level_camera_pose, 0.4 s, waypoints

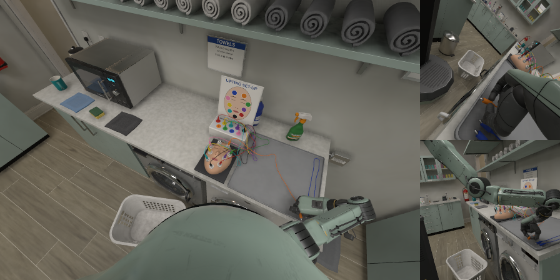R 438 886 227, 2 100 9, -94 -1 33, 0, tips 22 43 128, 25 68 130, 8 53 81, -13 49 72. Base. Camera 912, 0 80 61, 100 0 0
R609722307502600509406499533000t500500500i500500500m500500500r500500500 B500500500

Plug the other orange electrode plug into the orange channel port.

R612728295499600505411497545000t501503500i501497499m500501497r500501497
